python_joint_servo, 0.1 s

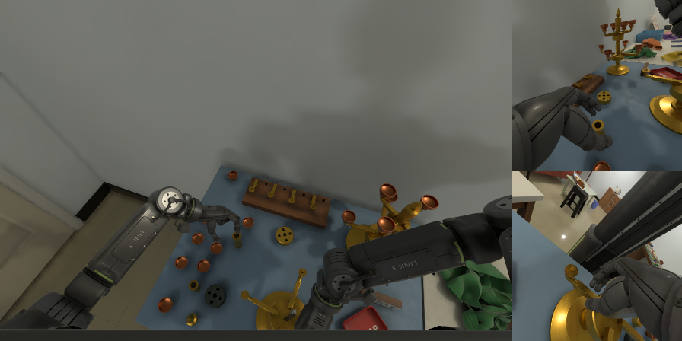R joints 58 45 -124 122 -103 45 97, 147 -128 119, 1 6 -100, -90 43 1, 17, tips 12 24 105, 20 54 105, 6 54 105, -9 34 49, -18 34 44. L joints 9 27 -30 92 -107 68 152, 373 80 130, -43 -31 -85, -58 82 0, 44, tips 12 -11 105, 20 -68 106, 5 -67 106, -9 -34 55, -18 -33 50. Torso joints 930. Base. Head 0 54. Camera 126 0 790, 58 0 -81, 0 -100 0
right.servo_j([1.014, 0.794, -2.164, 2.129, -1.800, 0.782, 1.687])
right.gripper.move(0.017)
right.move_thumb(0.012, 0.024, 0.105)
right.move_index(0.020, 0.054, 0.105)
right.move_middle(0.006, 0.054, 0.105)
right.move_ring(-0.009, 0.034, 0.049)
right.move_little(-0.018, 0.034, 0.044)
left.servo_j([0.149, 0.478, -0.515, 1.607, -1.863, 1.182, 2.658])
left.gripper.move(0.044)
left.move_thumb(0.012, -0.011, 0.105)
left.move_index(0.020, -0.068, 0.106)
left.move_middle(0.005, -0.067, 0.106)
left.move_ring(-0.009, -0.034, 0.055)
left.move_little(-0.018, -0.033, 0.050)
torso.move(0.930)
base.move(0.000, 0.000, 0.000)
head.move(0.001, 0.950)

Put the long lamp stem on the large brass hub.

right.servo_j([1.047, 0.822, -2.155, 2.185, -1.793, 0.812, 1.707])
right.gripper.move(0.018)
right.move_thumb(0.013, 0.024, 0.105)
right.move_index(0.020, 0.055, 0.105)
right.move_middle(0.005, 0.055, 0.105)
right.move_ring(-0.009, 0.035, 0.052)
right.move_little(-0.018, 0.033, 0.047)
left.servo_j([0.227, 0.363, -0.482, 1.278, -1.714, 1.190, 2.558])
left.gripper.move(0.043)
left.move_little(-0.017, -0.033, 0.050)
head.move(0.003, 0.949)
